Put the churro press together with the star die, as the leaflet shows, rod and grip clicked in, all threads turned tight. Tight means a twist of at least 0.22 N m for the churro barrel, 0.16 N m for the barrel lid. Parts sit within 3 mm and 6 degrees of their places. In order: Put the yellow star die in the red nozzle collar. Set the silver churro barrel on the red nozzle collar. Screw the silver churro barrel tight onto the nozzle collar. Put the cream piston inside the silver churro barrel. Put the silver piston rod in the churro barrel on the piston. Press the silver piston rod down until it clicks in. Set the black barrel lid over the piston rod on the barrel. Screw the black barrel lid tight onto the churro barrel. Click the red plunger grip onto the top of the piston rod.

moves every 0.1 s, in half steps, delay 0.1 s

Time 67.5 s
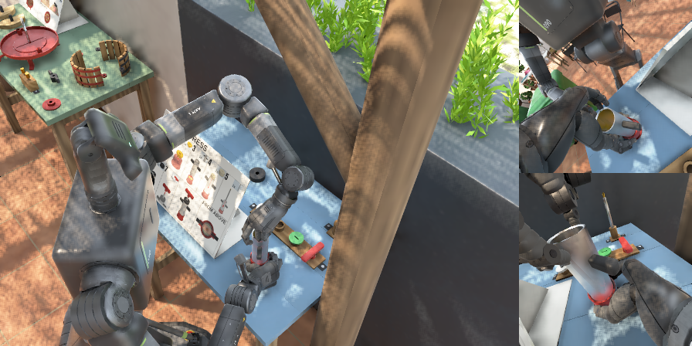C547 R502827468477557578596501528052t514515624i524581626m507582625r490543556l478541551e460801350 L502796469500600500585500552060t515491624i524416626m506416625r490459566l479461559e482724537

L496498498
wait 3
Lt500494500i499505499m500505500
Lt500488500i499511499m500511500
Rt504536490 Lt500488500i500512500m500512500
Lt500489500i500511500m500511500
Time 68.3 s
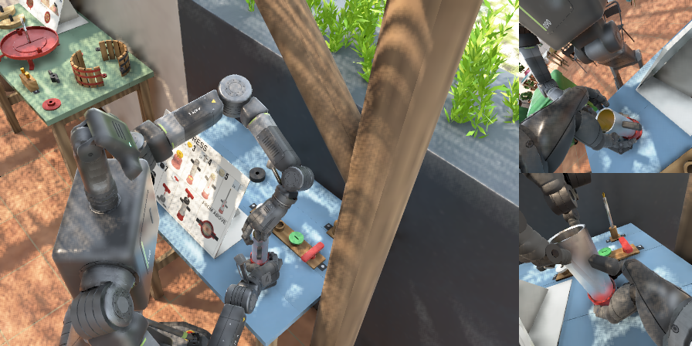C547 R502827468477557578596501528052t514515624i524581626m507582625r490543556l478541551e460801350 L502796469500600500586500552050t515485624i523421625m506421625r490459566l479461559e482724537

Lt500501500i500501501m501500500
Lt501487498i499503499m500505498r500500498l500499499
Lt502473493i499510497m500511496r500500497l501500497
Lt503464489i498516496m499517495l501499497
